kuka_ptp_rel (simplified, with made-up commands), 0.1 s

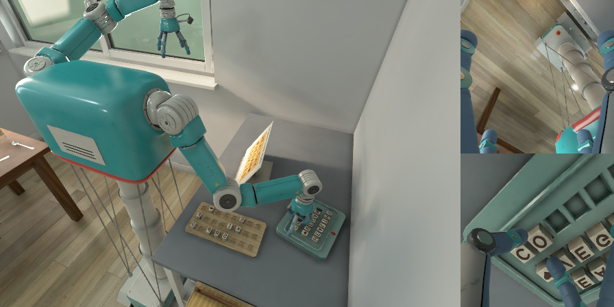R joints -4 25 58 80 16 -99 44, 153 -686 62, -1 0 -100, -21 -98 0, 29, tips 0 -21 123, 93 0 111, 0 22 123, -93 0 111. L joints 113 23 -63 69 -71 107 -14, 419 -16 568, 0 0 -100, 0 -100 0, 126, tips 0 73 123, 73 0 123, 0 -73 123, -73 0 123. Torso joints 674. Base. Camera -476 -656 894, 70 30 -65, 39 -92 0

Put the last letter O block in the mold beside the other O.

R: PTP_REL {A1 -1.75, A2 -1.15, A3 -0.93, A4 3.61, A5 1.12, A6 -1.45, A7 -2.49}
R: GRIP(28.2)
R: SET_middle({middle_x 0.0, middle_y -1.0, middle_z -0.4})
